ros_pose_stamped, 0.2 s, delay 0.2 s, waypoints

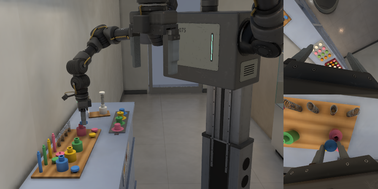R 313 -577 94, 0 0 -100, -43 -90 0, 40. L 575 236 524, 0 0 -100, 0 100 0, 110. Base. Camera 1051 741 657, -63 -73 -28, -75 66 -3
right_pose: {position: {x: 0.3130, y: -0.5771, z: 0.0936}, orientation: {x: 0.975, y: -0.222, z: 0.003, w: 0.002}}
right_gripper: {position: 0.0398}
left_pose: {position: {x: 0.5751, y: 0.2363, z: 0.5245}, orientation: {x: 0.000, y: -1.000, z: 0.000, w: 0.000}}
left_gripper: {position: 0.1100}
base: {forward: 0.0000, left: 0.0000, turn_left: 0.000}

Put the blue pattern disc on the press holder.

right_pose: {position: {x: 0.1943, y: -0.6240, z: 0.0871}, orientation: {x: 0.940, y: -0.343, z: 0.000, w: 0.000}}
right_gripper: {position: 0.0342}
left_pose: {position: {x: 0.5761, y: 0.2361, z: 0.5243}, orientation: {x: 0.000, y: -1.000, z: 0.000, w: 0.000}}
base: {forward: -0.0003, left: 0.0000, turn_left: 0.000}
